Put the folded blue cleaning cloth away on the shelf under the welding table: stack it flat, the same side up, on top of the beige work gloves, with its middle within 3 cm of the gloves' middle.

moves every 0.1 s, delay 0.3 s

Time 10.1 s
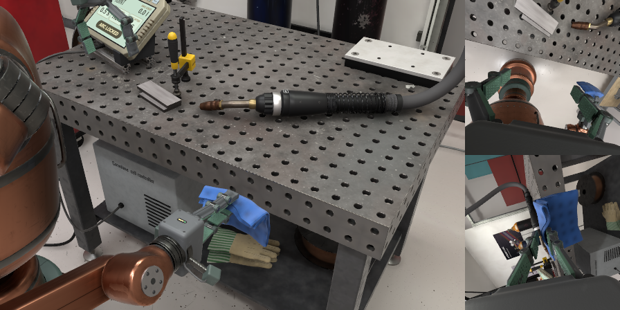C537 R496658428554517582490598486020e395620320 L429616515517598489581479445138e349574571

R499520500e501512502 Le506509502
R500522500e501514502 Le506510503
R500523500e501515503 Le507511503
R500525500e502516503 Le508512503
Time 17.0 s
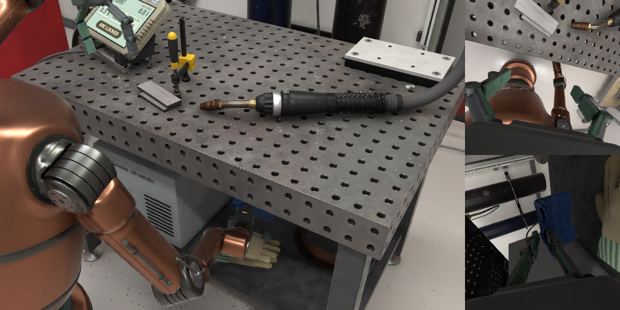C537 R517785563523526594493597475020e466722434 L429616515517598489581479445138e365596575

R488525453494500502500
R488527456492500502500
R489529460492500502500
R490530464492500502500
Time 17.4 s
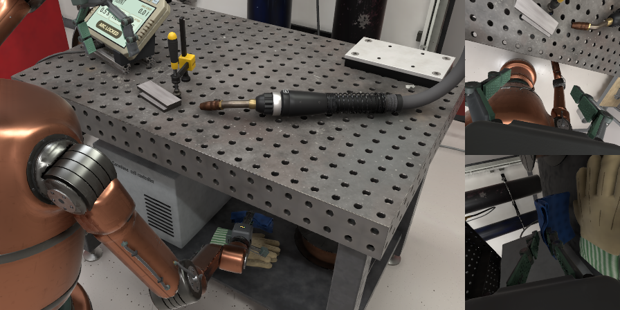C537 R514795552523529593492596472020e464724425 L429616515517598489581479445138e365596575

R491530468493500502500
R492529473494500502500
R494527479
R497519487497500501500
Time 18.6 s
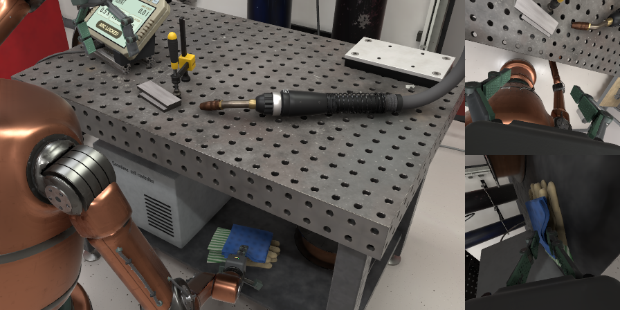C537 R509813532521542588488591459020e461724417 L429616515517598489581479445138e365596575

hold
hold
R499498498500500500511
R498495494
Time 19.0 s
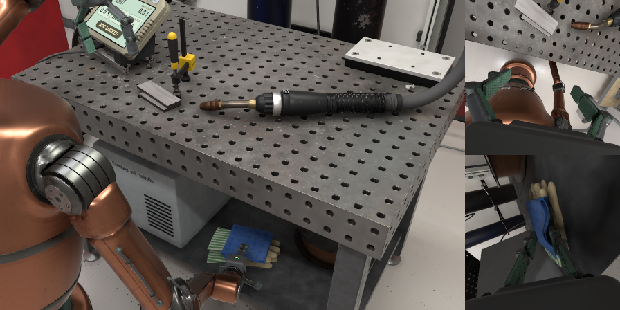C537 R509813532521542588488591459033e462724417 L429616515517598489581479445138e365596575

R496494484500500500516
R493494471
R490491459500500500518
R489483450
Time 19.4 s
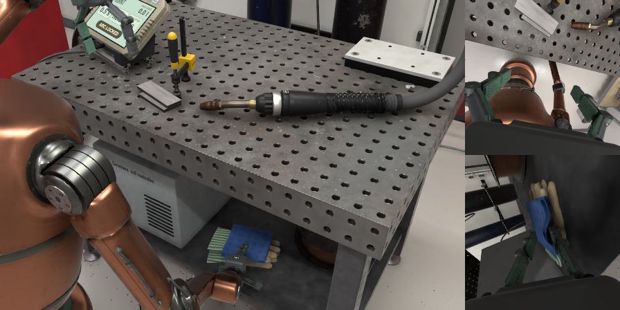C537 R509812532521542588488591459042e461724415 L429616515517598489581479445138e365596575

R487475444501500500527
R486471441
R486469440501500500526
R486468440
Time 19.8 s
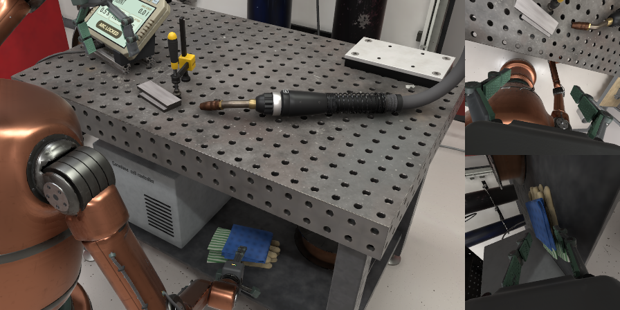C537 R505809519521543588488590459065e457723399 L429616515517598489581479445138e365596575

R488473450
R492482468
hold
hold
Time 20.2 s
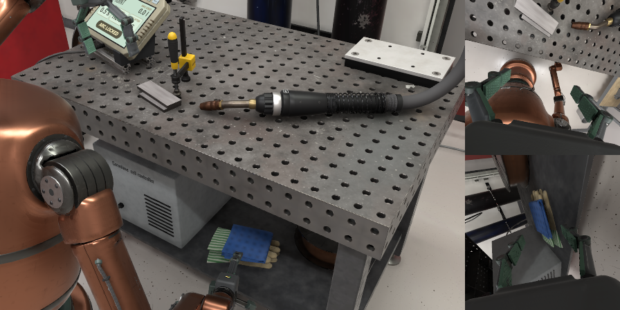C537 R501799500522543588488590459095e452716378 L429616515517598489581479445138e365596575

hold
hold
hold
hold
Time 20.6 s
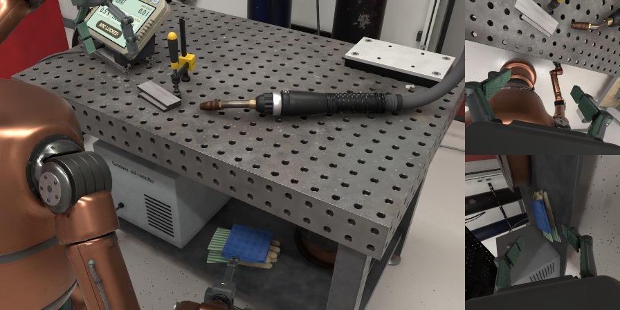C537 R499796495521542588488591459095e451714374 L429616515517598489581479445138e365596575

hold
hold
hold
R500499499
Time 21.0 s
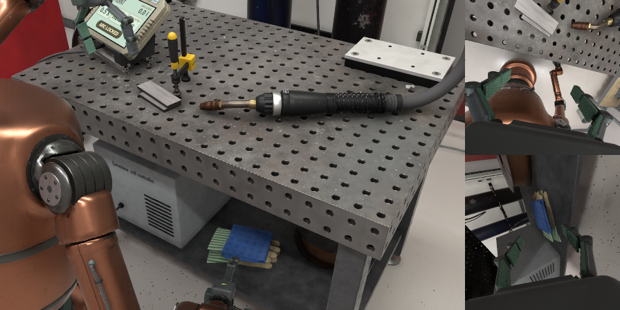C537 R499796495521542588488591460095e451714374 L429616515517598489581479445138e365596575

hold
hold
R500500500
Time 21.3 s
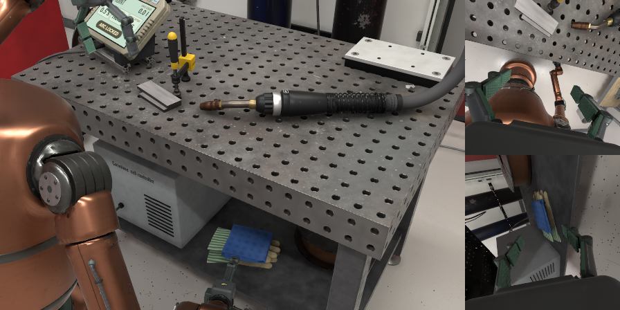C537 R499796495521542588488591460095e451714374 L429616515517598489581479445138e365596575

done
